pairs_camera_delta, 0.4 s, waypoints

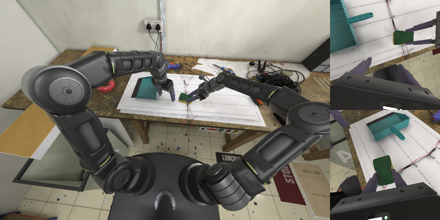R 171 -84 782, -53 28 80, 37 -77 51, 46. L 11 -87 688, 21 48 86, 79 43 -43, 90. Camera 1522, 0 -55 -83

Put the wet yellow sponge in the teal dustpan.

R: position x=-32 y=-8 z=-11 rotation rx=-0.2 ry=-6.6 rz=-9.0 grip=-1 | L: position x=+14 y=-11 z=+16 rotation rx=+4.0 ry=+13.6 rz=+10.3
